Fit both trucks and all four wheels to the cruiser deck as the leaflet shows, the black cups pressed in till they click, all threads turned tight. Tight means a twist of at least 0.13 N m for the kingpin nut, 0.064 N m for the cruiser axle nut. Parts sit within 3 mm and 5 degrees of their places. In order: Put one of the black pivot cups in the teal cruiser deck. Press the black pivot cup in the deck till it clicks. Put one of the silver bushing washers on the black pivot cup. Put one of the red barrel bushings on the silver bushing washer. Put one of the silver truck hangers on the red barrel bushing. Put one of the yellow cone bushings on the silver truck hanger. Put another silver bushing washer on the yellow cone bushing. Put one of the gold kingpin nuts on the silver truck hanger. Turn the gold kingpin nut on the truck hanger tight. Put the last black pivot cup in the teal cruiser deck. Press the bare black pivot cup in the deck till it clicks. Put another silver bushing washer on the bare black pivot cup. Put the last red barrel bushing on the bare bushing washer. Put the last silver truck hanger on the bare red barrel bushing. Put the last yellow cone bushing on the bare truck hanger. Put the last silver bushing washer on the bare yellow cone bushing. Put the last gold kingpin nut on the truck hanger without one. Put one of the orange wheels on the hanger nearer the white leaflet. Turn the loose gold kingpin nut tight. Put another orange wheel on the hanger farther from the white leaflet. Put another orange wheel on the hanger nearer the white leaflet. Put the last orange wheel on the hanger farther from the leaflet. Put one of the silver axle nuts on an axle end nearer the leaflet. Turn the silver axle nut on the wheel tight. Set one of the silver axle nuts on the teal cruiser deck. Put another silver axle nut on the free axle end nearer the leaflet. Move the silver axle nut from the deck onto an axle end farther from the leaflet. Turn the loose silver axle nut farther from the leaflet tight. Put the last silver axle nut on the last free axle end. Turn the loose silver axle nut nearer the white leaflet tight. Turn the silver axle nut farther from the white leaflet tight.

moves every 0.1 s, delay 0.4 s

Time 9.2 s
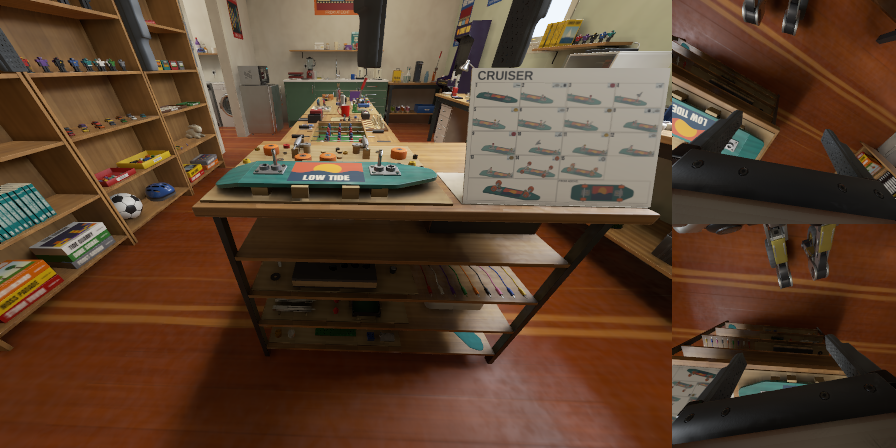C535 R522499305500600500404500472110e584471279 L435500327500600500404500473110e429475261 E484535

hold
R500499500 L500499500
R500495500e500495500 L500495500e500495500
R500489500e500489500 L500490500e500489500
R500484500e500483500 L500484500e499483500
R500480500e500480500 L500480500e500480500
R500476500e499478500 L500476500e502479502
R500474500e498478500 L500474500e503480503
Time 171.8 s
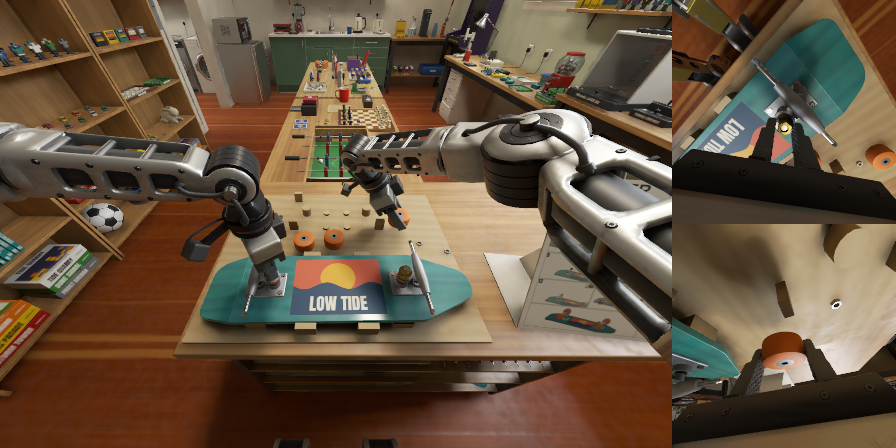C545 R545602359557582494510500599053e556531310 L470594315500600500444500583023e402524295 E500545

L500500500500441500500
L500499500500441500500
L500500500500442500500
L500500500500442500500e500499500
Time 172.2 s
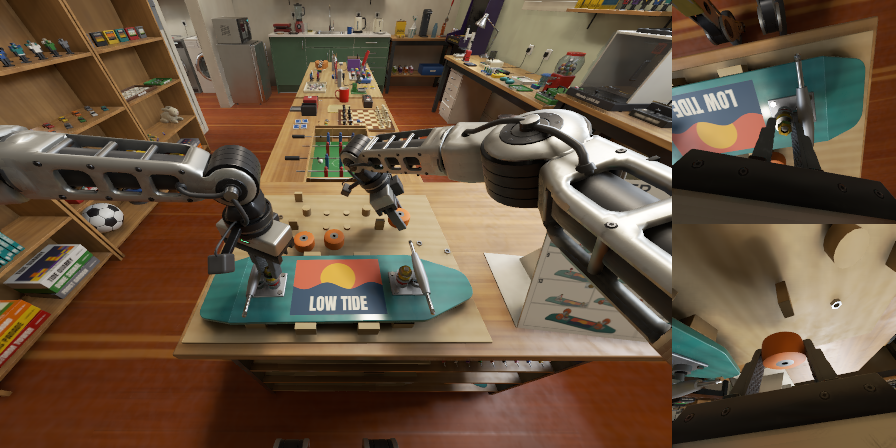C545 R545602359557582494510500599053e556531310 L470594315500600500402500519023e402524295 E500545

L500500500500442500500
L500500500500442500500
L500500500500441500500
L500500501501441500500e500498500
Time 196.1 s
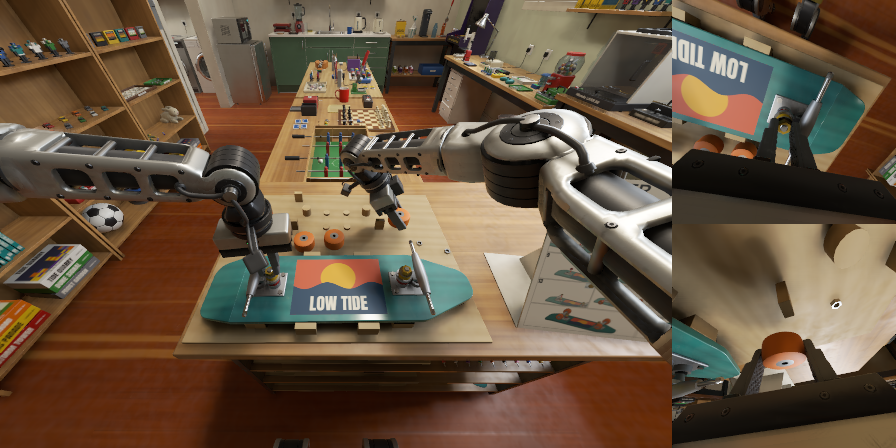C545 R545602359557582494510500599053e556531310 L469594315500600500401500488017e402524295 E500545

L500500500500543500500
L500500500500533500500
L500500500500514500500
hold
hold
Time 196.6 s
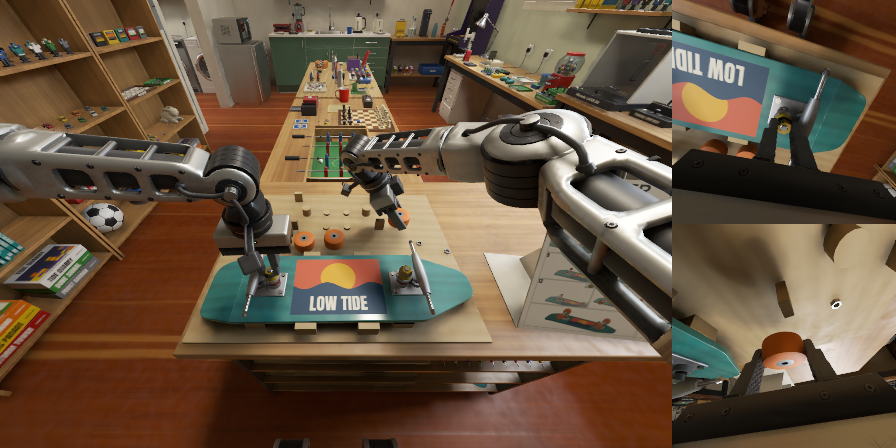C545 R545602359557582494511500599053e556531310 L469594315500600500400500504018e402524295 E500545

R500485500 L501500500500500500510
R500471500 L501500500500500500508
R500465500
R500468500 L500499500
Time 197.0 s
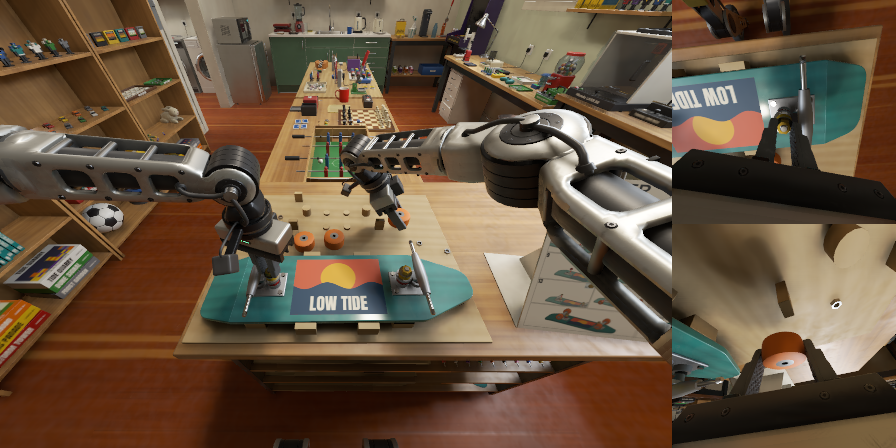C545 R545602359557582494511500599053e556531310 L469594315500600500405500533018e402524295 E500545

R500479500 L499492500
L499484502500499499540
L497482510501494497540
L493485520503486495530e490492491
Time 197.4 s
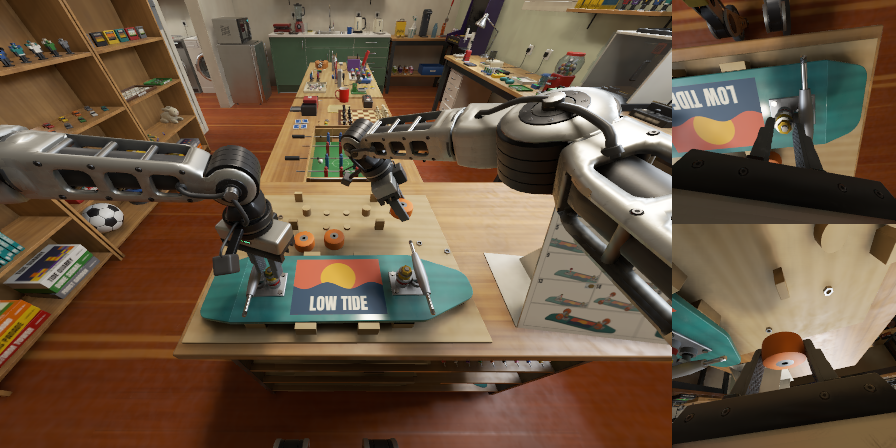C545 R545592359557582494510500599053e558525310 L470594315500600500406500533026e402524295 E500545

L490490531504471488500
L488494540504457481500
L487497544502451476500
L487500543499452474500
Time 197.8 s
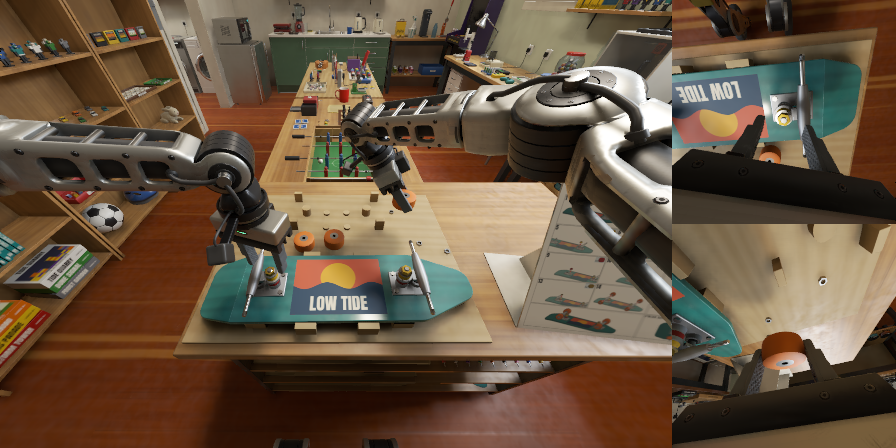C545 R545587359557582494510500599053e559522310 L469589317502600501404502529066e400522294 E500545

L488504542495454472500e484516483
L488506543492455470500e489515487
L488508542489456468500e494517492
L488510541486459467500
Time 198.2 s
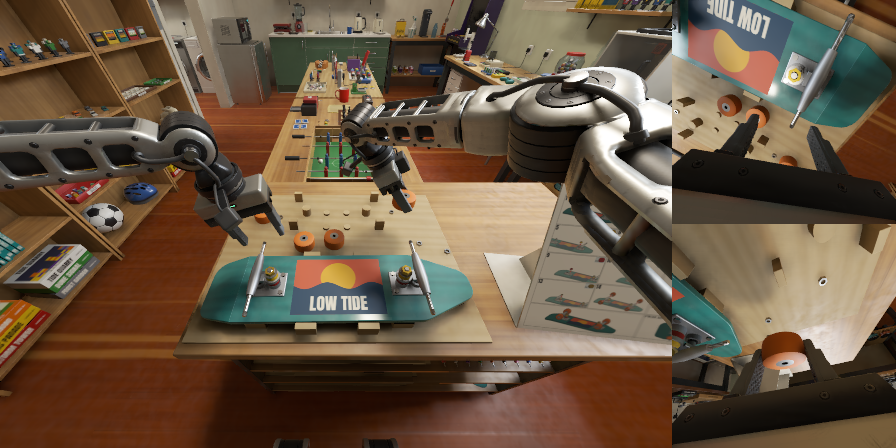C545 R545587359557582494510500599053e559522310 L464586333524596513407526474067e392525286 E500545

L488512540483462465500
L488514539481465463500
L488517537478468462500
L490520534477472463500
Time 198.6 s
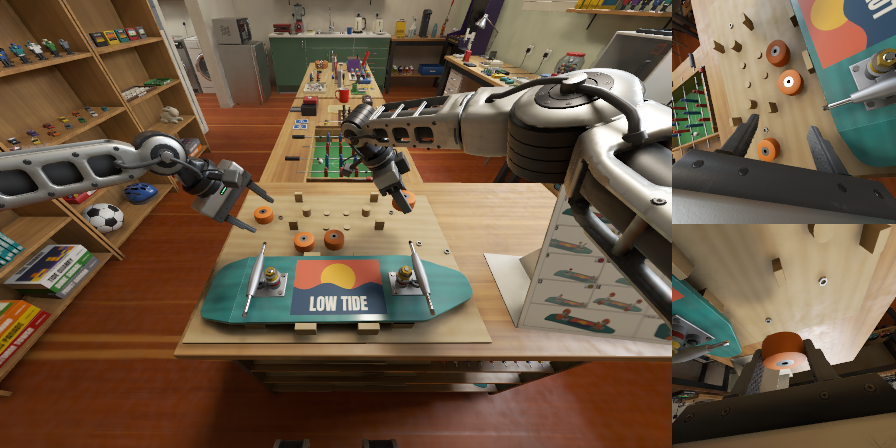C545 R545587359557582494510500599053e559522310 L459588351550582528463549421067e387532280 E500545

L493519525485483475500
L496515515494493489500
L499507507
L501503502500500499500
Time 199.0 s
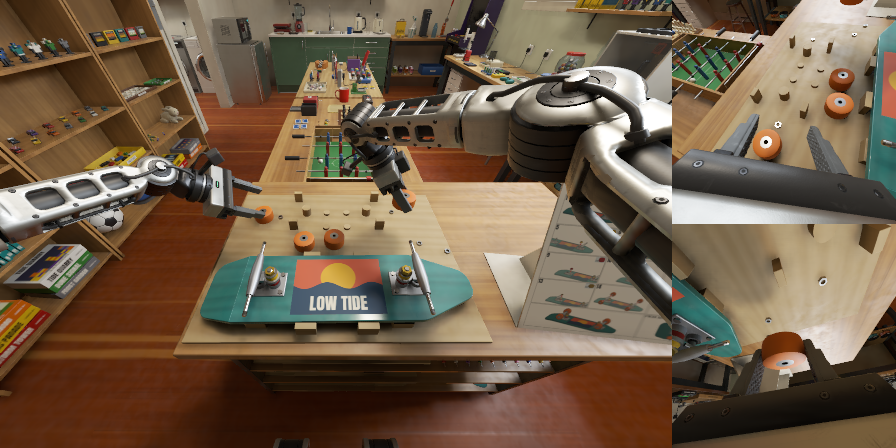C545 R545587359557582494510500599053e559522310 L453594368571558540533523408067e389544281 E500545

hold
hold
L501513500
L502525501
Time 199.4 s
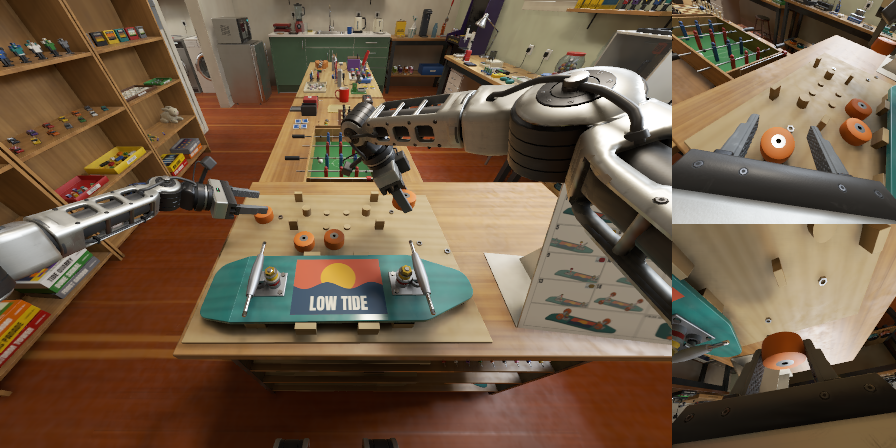C545 R545587359557582494510500599053e559522310 L451600376576547544550500414067e395553284 E500545

L502525501
L500517500
L500510499
L501506500
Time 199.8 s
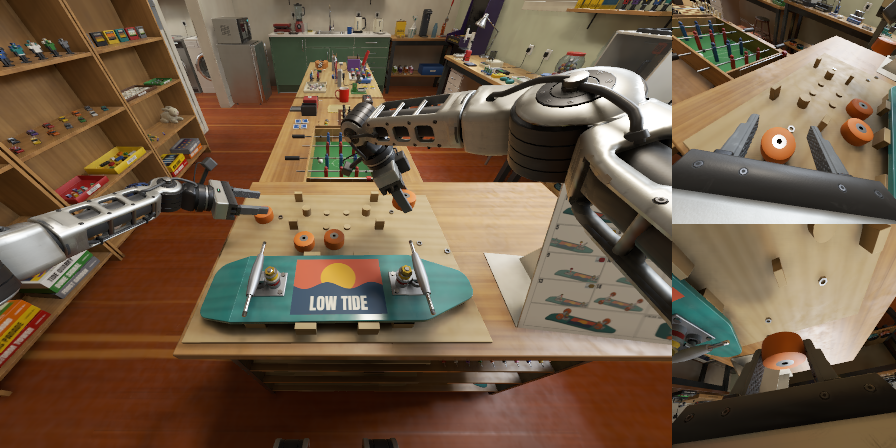C545 R545587360557582494510500599053e559522310 L451604376577547544550500413067e397556285 E500545

hold
hold
L499500500500500500460
L499500500500500500460
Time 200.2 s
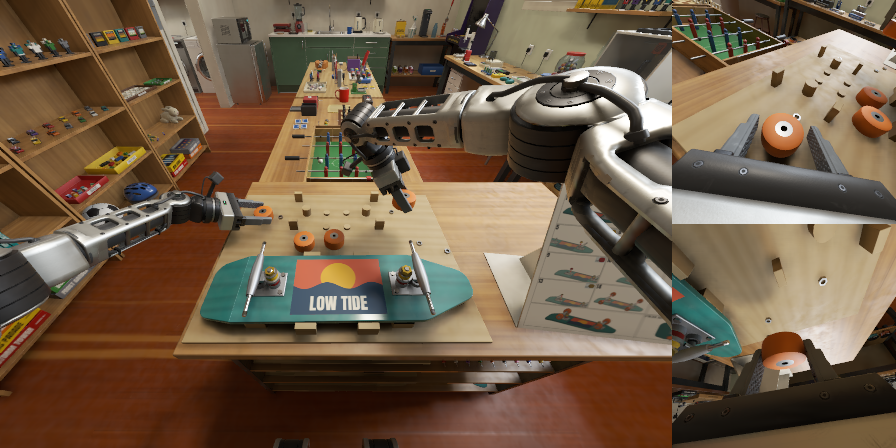C545 R545587359557582494510500599053e559522310 L451611376577547544550500413067e399559285 E500545

L500500500500500500460
L500500500500500501490
L500500500500500500490
L500500500500500500490
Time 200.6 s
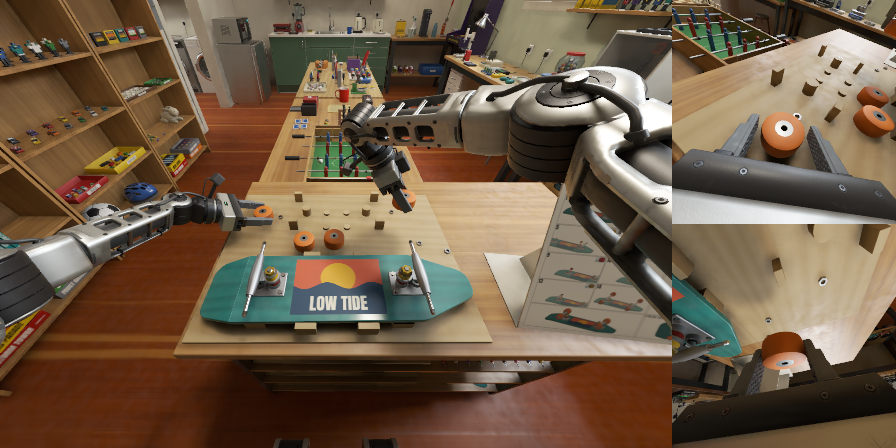C545 R545587359557582494510500599053e559522310 L451611377577547544550500413067e399560286 E500545

hold
hold
hold
hold
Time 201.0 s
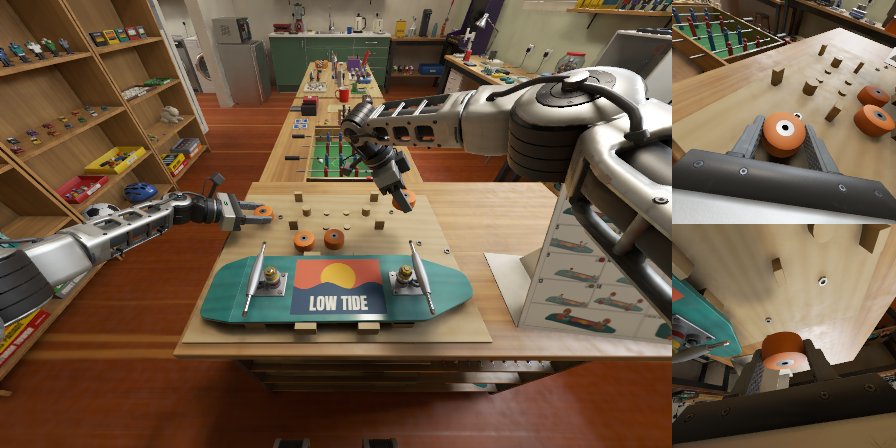C545 R545587359557582494510500599053e559522310 L451611377577547544550500413052e399560286 E500545

L500482500
L500464500
L500455500
L500459499
L500475500
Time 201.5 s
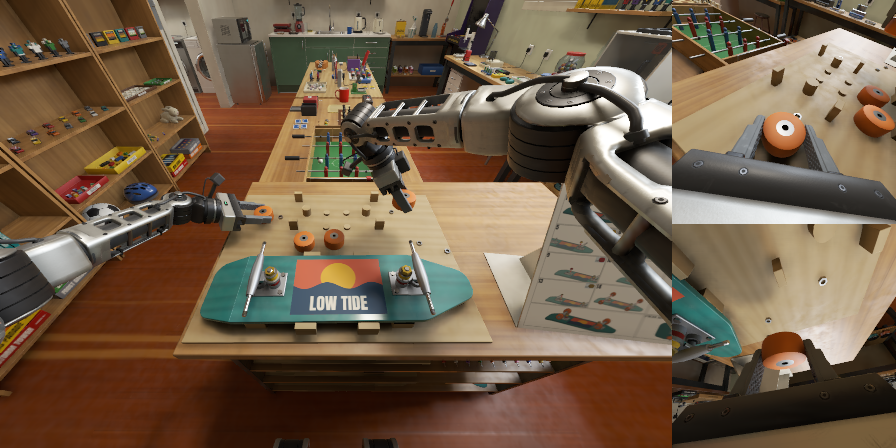C545 R545587359557582494510500599053e559522310 L451609376577547544550500413052e398558285 E500545

L500491500
hold
hold
B499500500
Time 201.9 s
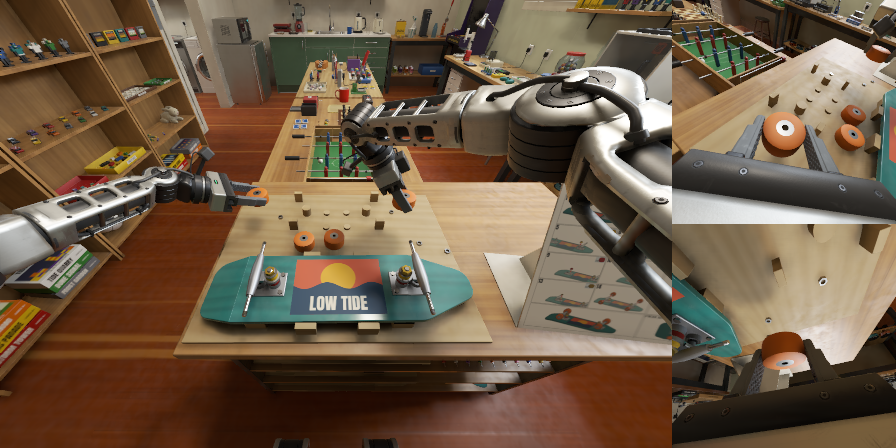C545 R545587359557582494511500599053e559522310 L451593376576547544550500413052e393551284 E500545

B492500500
B480500500
B466500500
B454500500
B445500500
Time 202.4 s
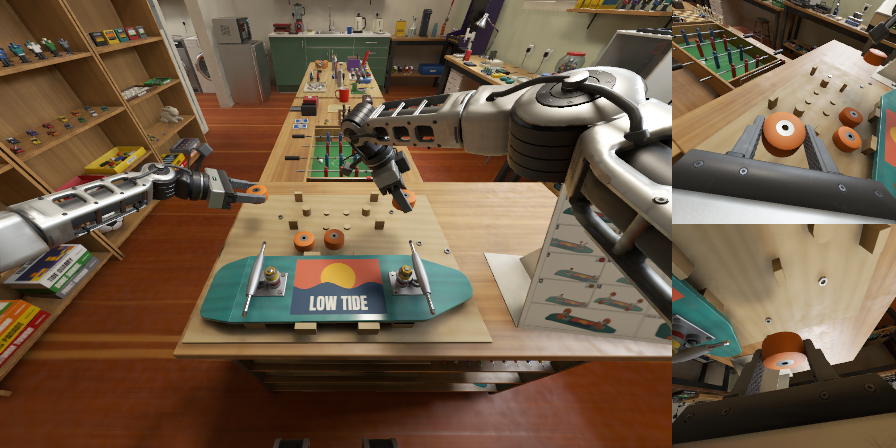C545 R545587359557582494510500599053e559522310 L451593376577547544550500413052e393550284 E500545

B441500500
B440500500
B442500500
B449500500
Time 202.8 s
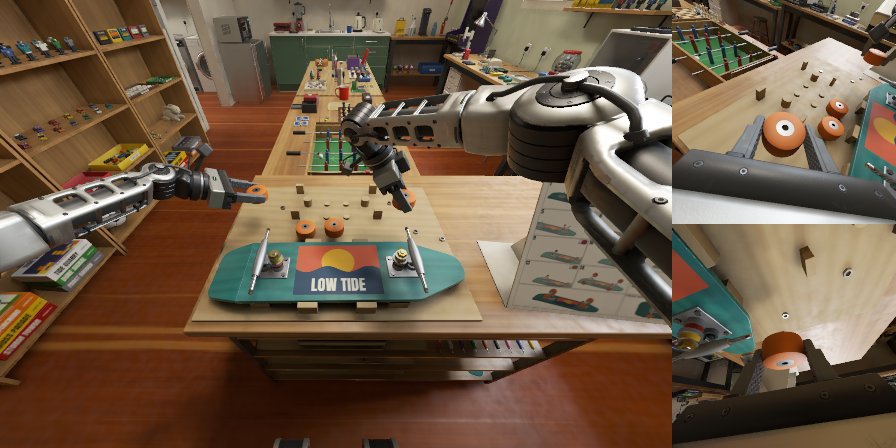C545 R545587359557582494511500599053e559522310 L451593376577547544550500413052e393550284 E500545

B459500500
B471500500
B484500500
hold
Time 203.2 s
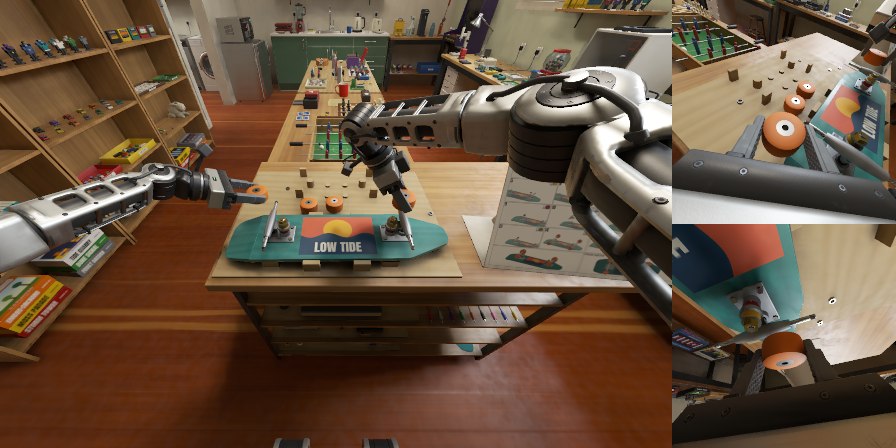C545 R545587360557582494510500599053e559522310 L451593377577547544550500413052e393550284 E500545

hold
hold
hold
hold
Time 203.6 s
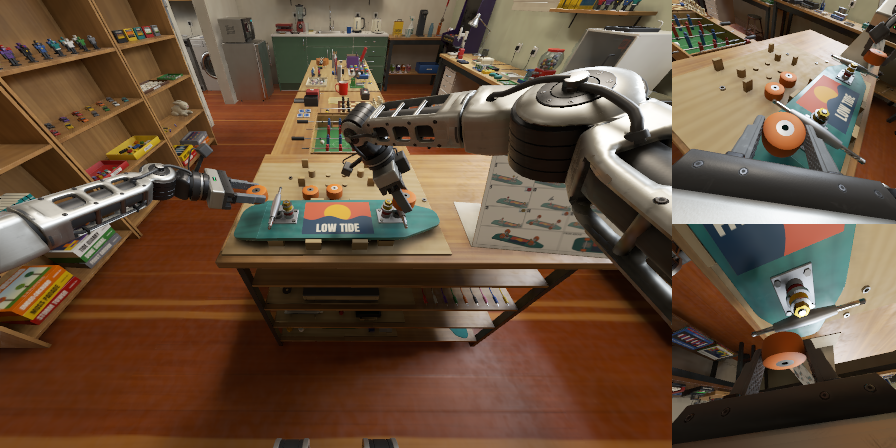C545 R545587360557582494510500599053e559522310 L451592377576547544550500413052e393550284 E500545

hold
hold
R501493495508503500500 L499496492510506509500
R502488490517506500500 L499492484520512519500
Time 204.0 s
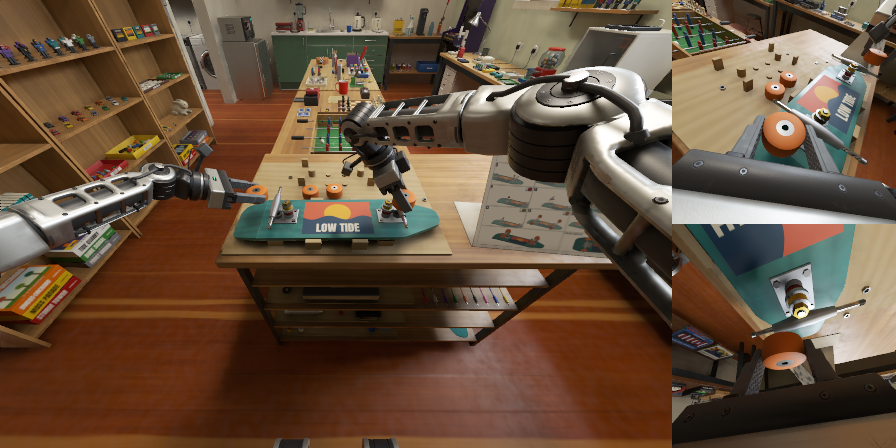C545 R545587359557582494511500599053e559522310 L451593376577547544550500413052e393550284 E500545

R503490485526509501500 L499491479525516524500
R503497482532512502500 L498493477526518525500
R502502481537513505500 L498496475527521527500
R502507479541514509500e530501493 L498496472528524530500
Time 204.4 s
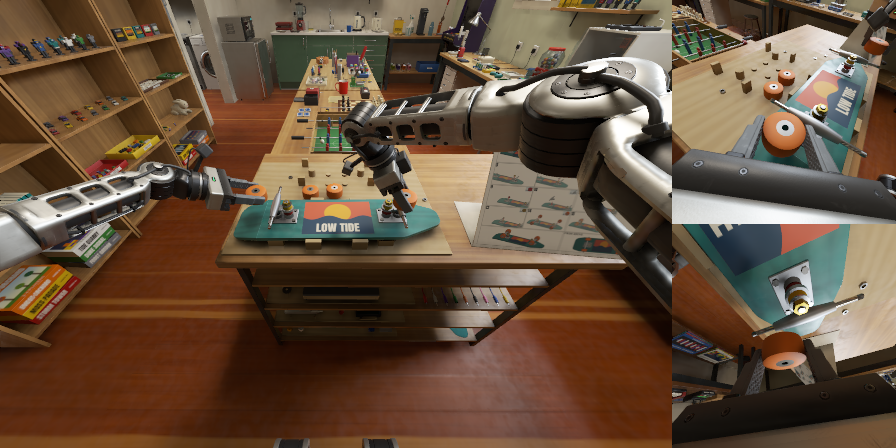C545 R545585358557582499513492599053e561521309 L451592374575550544544513411052e392549283 E500545

R502511479543514513500e528513495 L498497469529527533500
R502516481544513518500 L498499469529529534500
R500518483544511522500 L499502468527531535500
R500521485543509525500 L500504468525532536500
